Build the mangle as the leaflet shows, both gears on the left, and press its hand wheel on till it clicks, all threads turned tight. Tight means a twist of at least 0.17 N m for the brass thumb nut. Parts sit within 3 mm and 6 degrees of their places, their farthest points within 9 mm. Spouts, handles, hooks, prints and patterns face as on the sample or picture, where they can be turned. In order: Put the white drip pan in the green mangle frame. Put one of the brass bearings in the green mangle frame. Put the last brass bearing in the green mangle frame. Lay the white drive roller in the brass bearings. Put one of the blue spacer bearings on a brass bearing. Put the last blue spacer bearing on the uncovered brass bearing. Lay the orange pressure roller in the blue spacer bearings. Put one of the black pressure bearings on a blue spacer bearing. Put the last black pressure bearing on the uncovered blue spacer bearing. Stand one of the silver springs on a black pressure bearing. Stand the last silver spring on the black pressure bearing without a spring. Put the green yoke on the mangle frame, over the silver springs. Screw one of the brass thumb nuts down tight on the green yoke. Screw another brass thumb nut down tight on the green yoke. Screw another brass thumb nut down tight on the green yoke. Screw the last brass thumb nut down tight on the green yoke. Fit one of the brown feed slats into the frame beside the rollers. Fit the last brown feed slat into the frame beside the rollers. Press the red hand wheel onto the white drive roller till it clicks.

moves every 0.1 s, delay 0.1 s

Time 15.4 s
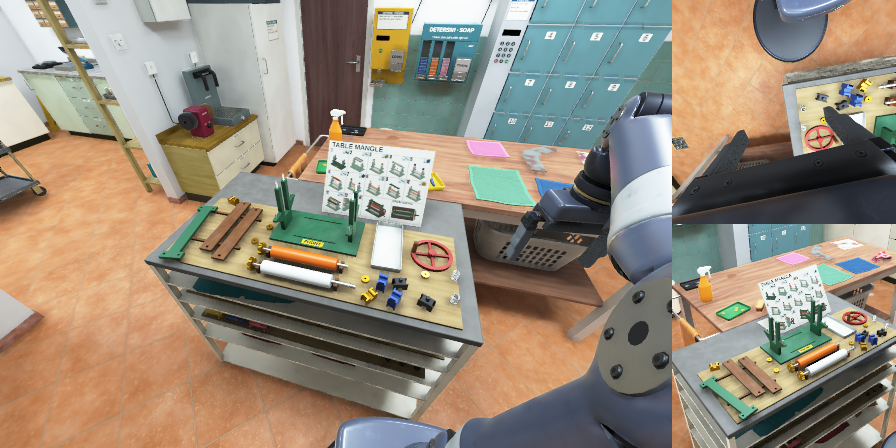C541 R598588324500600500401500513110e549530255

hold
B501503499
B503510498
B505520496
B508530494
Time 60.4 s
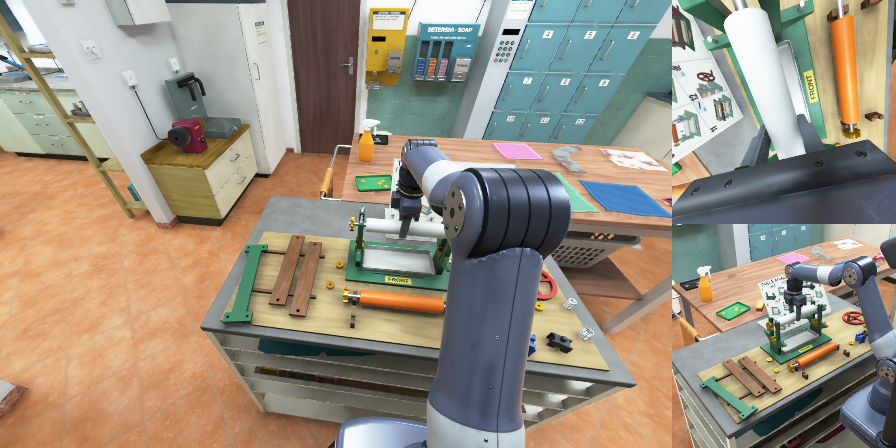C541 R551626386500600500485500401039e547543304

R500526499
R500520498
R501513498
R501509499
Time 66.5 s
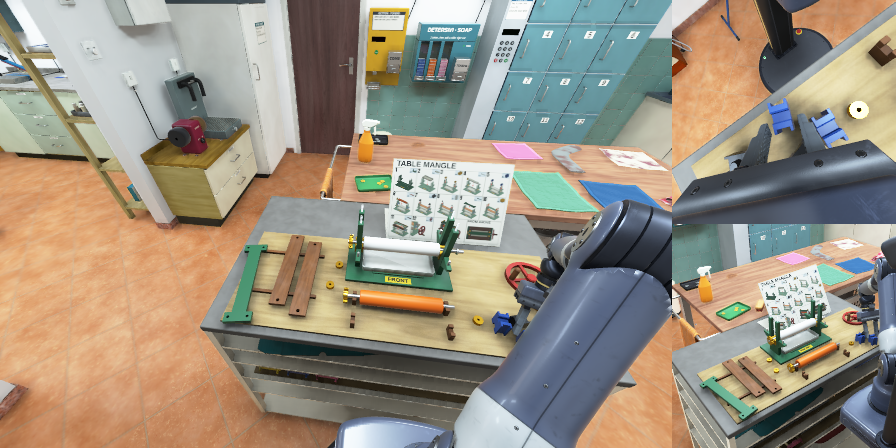C541 R621655322477588458413500549040e588552298

R499499499
hold
hold
hold
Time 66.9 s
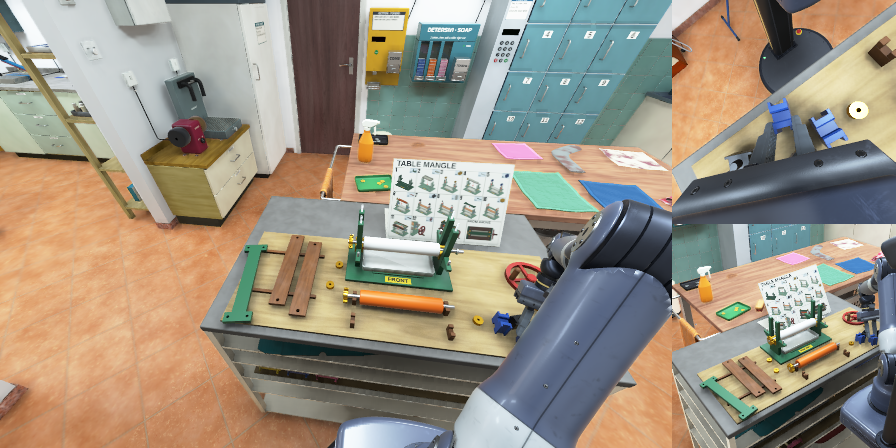C541 R620655322477588458413500549024e588552298

R500490500501502499500
R500480500501504497490
R498470502502513493500
R496463507503524488500
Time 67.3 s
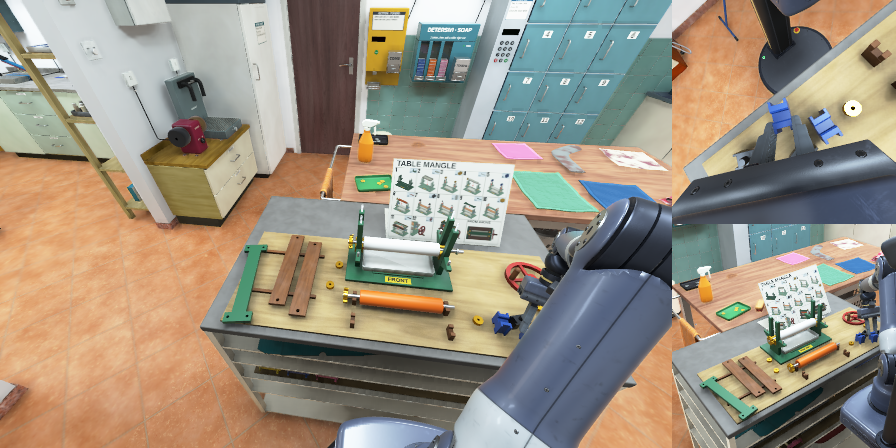C541 R620649323478589460416503553024e586550296

R492460513504532485500
R487460519505537484500
R485460522506539485500
R484460524507540487500
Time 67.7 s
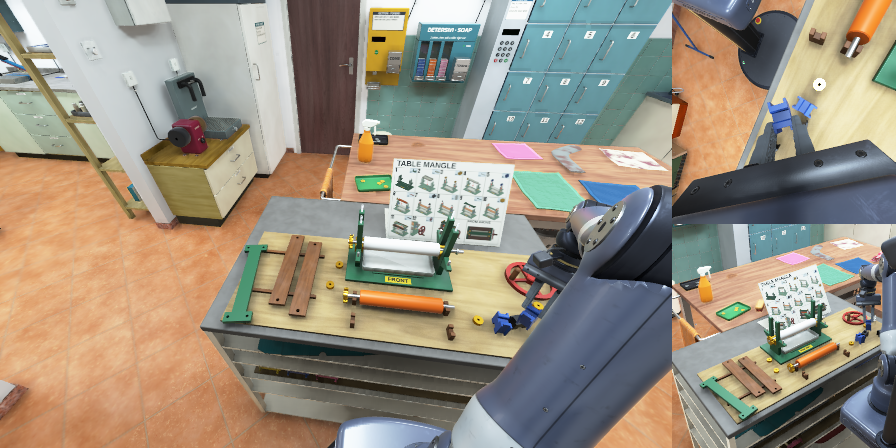C541 R617632329483596477453513587024e577540288

R484461525508541490500
R484460525509542491500
R484461524509541494500
R483462525510542496500
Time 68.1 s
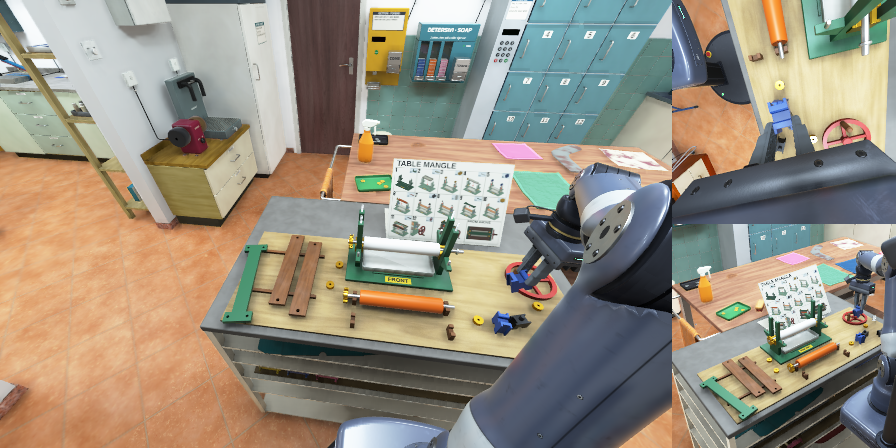C541 R610615340490599497514504599024e566534280

R482466527511542498500
R481470529512541500500
R479475532512541502500
R477481534512541504500
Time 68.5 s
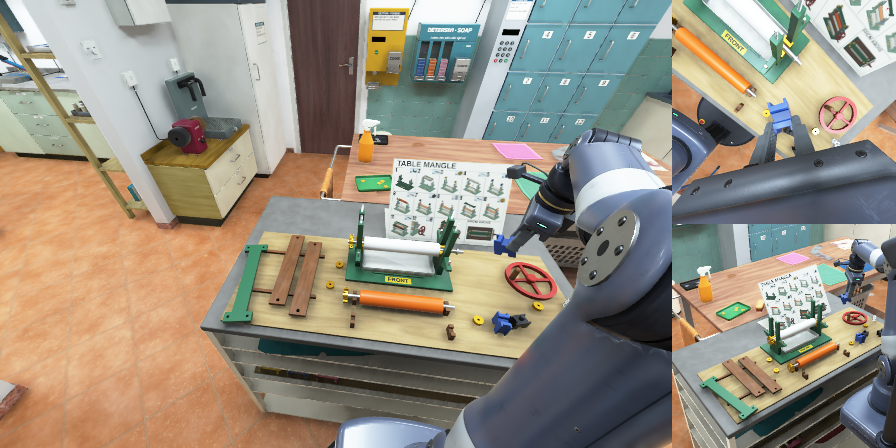C541 R602600353497598518569489571024e558530273

R475488536513540507500
R473493538515540509500
R474497537514537510500
R476501533513532510500
